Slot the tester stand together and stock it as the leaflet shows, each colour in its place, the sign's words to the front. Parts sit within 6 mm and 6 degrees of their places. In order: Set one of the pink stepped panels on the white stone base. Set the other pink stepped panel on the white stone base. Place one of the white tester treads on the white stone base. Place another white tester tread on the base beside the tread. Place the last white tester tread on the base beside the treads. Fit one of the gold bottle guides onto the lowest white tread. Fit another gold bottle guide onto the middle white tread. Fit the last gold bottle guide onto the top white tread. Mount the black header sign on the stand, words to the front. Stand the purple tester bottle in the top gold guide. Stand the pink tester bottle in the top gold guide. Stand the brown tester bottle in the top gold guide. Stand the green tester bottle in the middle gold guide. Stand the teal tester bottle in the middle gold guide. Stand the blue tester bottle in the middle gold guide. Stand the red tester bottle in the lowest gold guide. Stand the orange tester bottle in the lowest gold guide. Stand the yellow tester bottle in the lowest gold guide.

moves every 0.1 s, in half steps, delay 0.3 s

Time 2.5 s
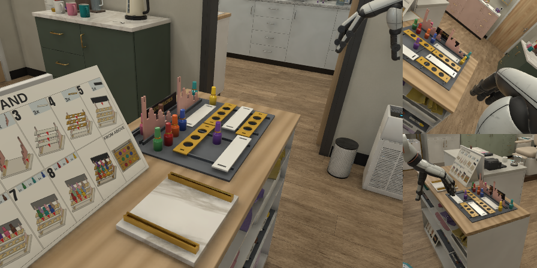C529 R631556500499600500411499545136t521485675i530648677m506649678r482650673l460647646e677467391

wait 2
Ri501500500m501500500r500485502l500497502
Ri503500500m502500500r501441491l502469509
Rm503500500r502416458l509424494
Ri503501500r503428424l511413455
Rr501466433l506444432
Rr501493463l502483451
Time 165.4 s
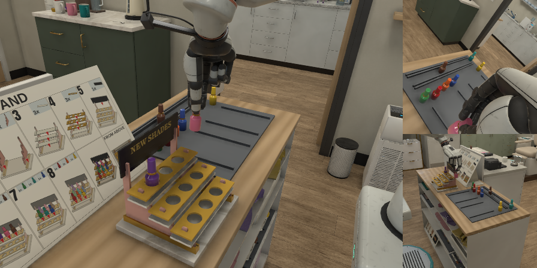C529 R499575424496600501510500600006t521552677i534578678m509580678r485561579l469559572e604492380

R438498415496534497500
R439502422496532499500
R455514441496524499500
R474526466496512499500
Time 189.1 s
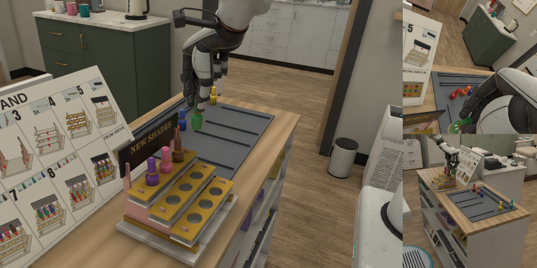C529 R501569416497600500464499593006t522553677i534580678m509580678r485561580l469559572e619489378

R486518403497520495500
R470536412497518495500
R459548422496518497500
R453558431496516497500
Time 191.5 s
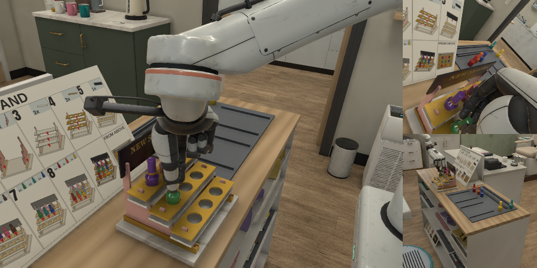C529 R489592372500600499497501600006t522553677i534580678m509580678r485561580l469559572e590497367

hold
hold
R502500502
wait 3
Rt500505499i499497499m500497499
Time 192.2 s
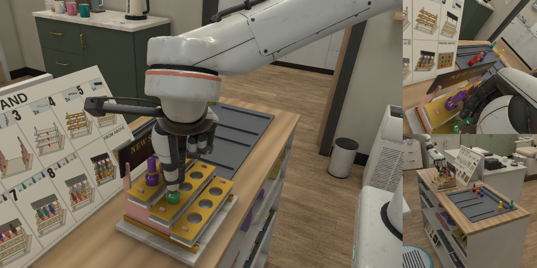C529 R489592372500600499497501600006t522553677i534580678m509580678r485561580l469559572e590497367

Rt500501500i500500501m500499500
Rt500499500i500501500m500501500
Rt500499500i500502500m500502500
Rt500498499i500503499m500503499
Rm500503500
Rt500498500i500502500
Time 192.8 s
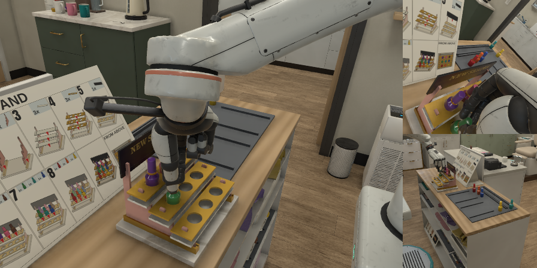C529 R489592372500600499497501600008t522551677i534581679m509581678r485561580l469559572e590497367

Rt500499500i500500501
R504480501t500496500i500503500m500504500r500499502l501498503
R504450503i500503500r500499505l501497504
R502426509r500498505l501497508
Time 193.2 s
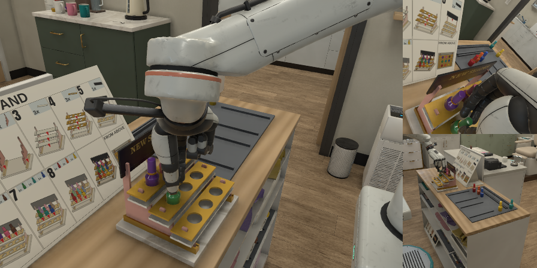C529 R489592372500600499497501600013t521549676i534584678m509584678r485561580l469559572e590497367

R502416519500500498500r501498509l500498507
R506422540500498498500r500498507l501500505
R507432565500494500500r500501505l501501504
R509452586500492500500r500500503l501500502
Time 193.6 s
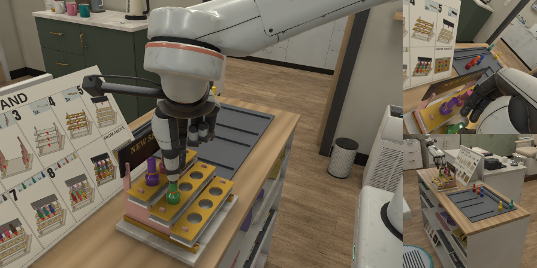C529 R489583373499600499497501600020t521546676i534587678m509587678r486559584l469556577e592496368

R510474598502492500500r500500503l500500502
R511490604502490500500r500499502
R511496604502490500500l501500501
R510498606502492502500
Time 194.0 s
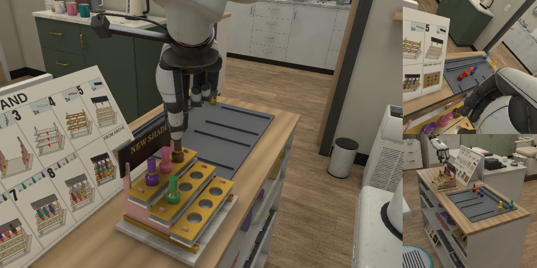C529 R490568386500600499493501600020t521546676i534587678m509588678r486558591l470556583e598494372

R512500609502492502500
R510502606502492500500
R510504608502492500500
R508506606504492503500
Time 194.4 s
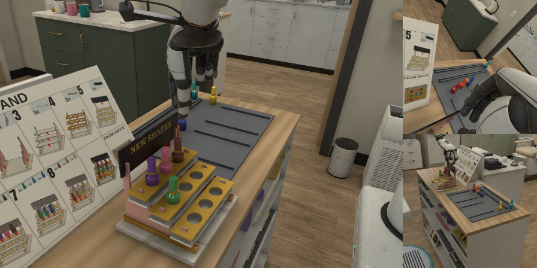C529 R491567409500600499486501599020t521546676i534587678m509588678r486558593l470556584e603492378

R508508606504494503500
R508510606502494502500
R506512606502494502500
R508514608504494503500
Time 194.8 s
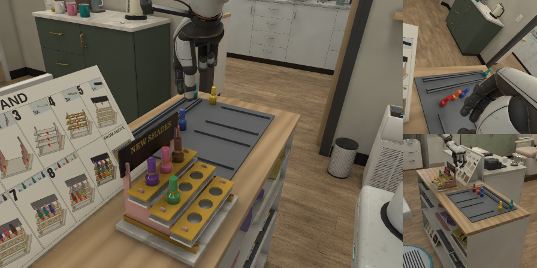C529 R493568432500600499480501598020t521546676i534587678m509588678r486558593l470556584e605492382

R506518606504494503500
R504520605504494503500
R504522605502496502500
R505522603502496502500
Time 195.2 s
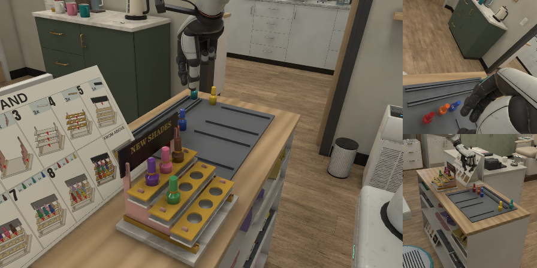C529 R494571456500600499475501597021t521546676i534587678m509588678r486558593l470556584e602493387

R504524605504496503500
R504526605504496503500
R503526601502496502500
R503526603502496502500
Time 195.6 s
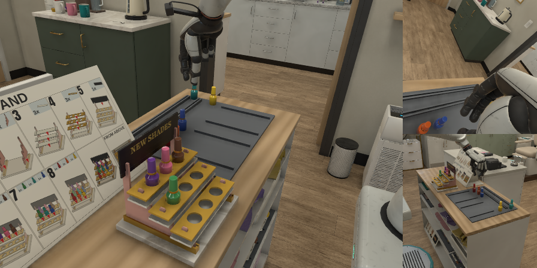C529 R494576479500600499471501596021t521546676i534587678m509588678r486558593l470556584e596496396

R503526603504496503500
R505526603504496503500
R505526603502496502500
R503526603502496500500
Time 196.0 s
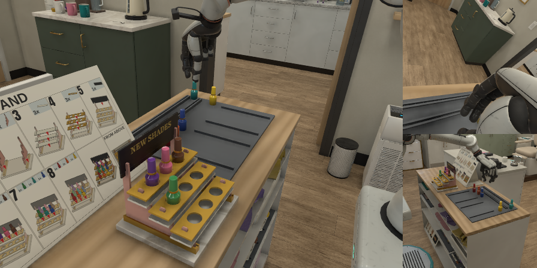C529 R495581502500600499467501594021t521546676i534587678m509588678r486558593l470556584e589503408

R503528603502496500500
R504526599504496503500
R505524591504496503500
R503524580
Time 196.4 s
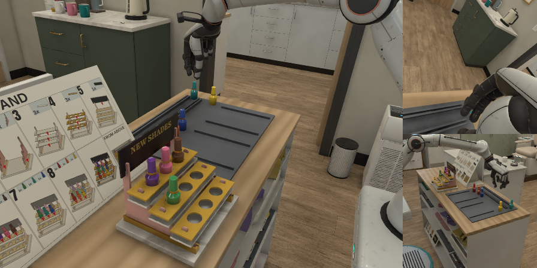C529 R495587525500600499464501593021t521546676i534587678m509588678r486558593l470556584e583514422

R501534564502498502500
R500538541
R500522518
R499504504
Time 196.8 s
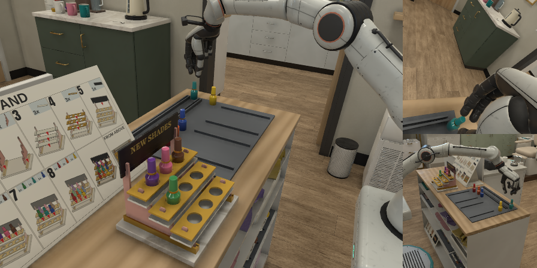C529 R496592545500600499461501592021t521546676i534587678m509588678r486558593l470556584e579531437

R498496498
hold
hold
hold
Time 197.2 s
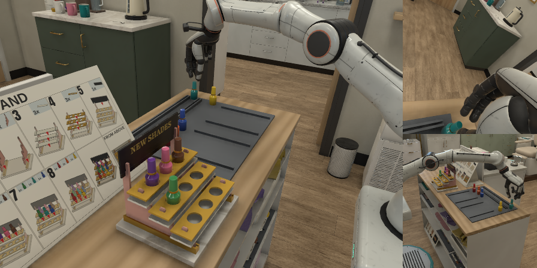C529 R496598551500600499460500592021t521546676i534587678m509588678r486558593l470556584e578539441

R499496496
hold
hold
hold
